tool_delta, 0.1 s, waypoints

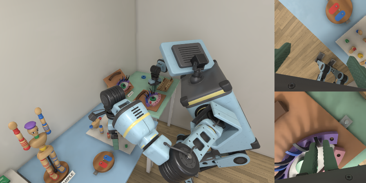R 155 688 1133, 0 100 1, 90 0 43, 12. L -94 495 430, -1 100 0, -9 0 100, 110. Base. Camera 1492, 0 53 85, 100 1 0

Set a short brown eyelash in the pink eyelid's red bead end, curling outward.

R502506461500499499500 L500500500 B500500500
